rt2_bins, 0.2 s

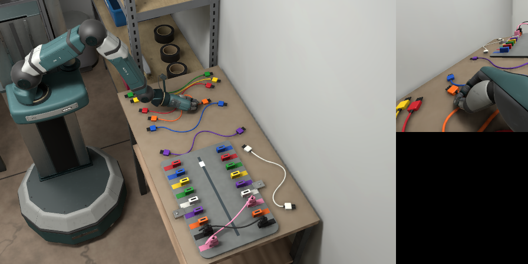R 236 637 11, -33 77 -54, 92 39 0, 0, tips 16 42 123, 17 53 124, 6 44 71. Base. Camera 1520 126 1434, -60 24 -76, 38 93 0

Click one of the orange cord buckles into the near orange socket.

0 143 120 128 128 128 121 255 128 125 129 127 131 129 128 128 127 128 128 128
